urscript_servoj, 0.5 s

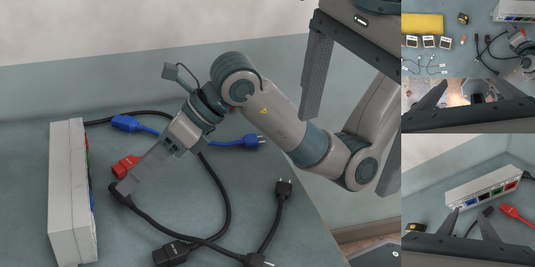R joints 39 -15 8 101 159 92 28, 788 -216 113, 70 -12 -71, -51 -78 -37, 56. L joints 117 20 -94 87 -65 97 -112, 600 59 348, 0 0 -100, 0 -100 0, 128. Torso joints 706. Camera 907 330 666, -33 -70 -63, -91 41 1
servoj([0.6854, -0.2606, 0.1330, 1.7687, 2.7800, 1.6087, 0.4896]) # right
rq_move(143) # right
servoj([2.0425, 0.3467, -1.6412, 1.5159, -1.1344, 1.6851, -1.9617]) # left
rq_move(0) # left
set_torso([0.706])

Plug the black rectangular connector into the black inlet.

servoj([0.6158, -0.2465, -0.0758, 1.7611, 2.7911, 1.6030, 0.2717]) # right
servoj([2.0429, 0.3465, -1.6410, 1.5151, -1.1342, 1.6855, -1.9622]) # left
